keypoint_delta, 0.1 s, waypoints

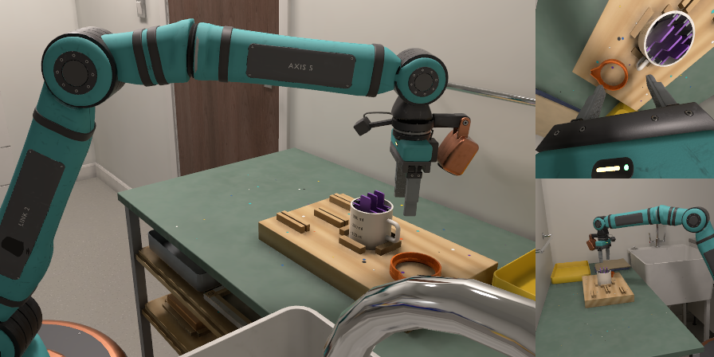R 246 400 894, 0 100 0, 2 0 100, 72. Base. Camera 574, 0 37 93, 100 1 0

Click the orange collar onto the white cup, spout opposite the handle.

R510520470552500486448500514 B500500500
